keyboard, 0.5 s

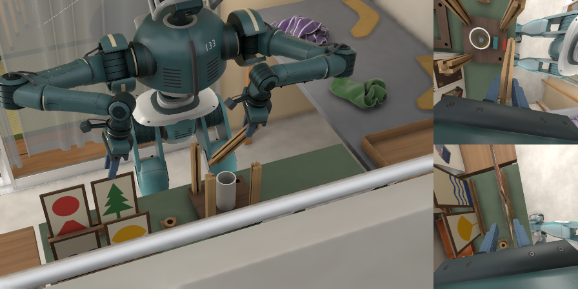R -294 1152 1201, -24 96 -13, -36 3 93, 32. L 90 1117 1335, -16 97 16, -20 -19 96, 23. Base. Camera 1378, 0 66 75, 100 0 0

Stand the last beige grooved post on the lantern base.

L> a27 f12 w9 q1 l21 x23
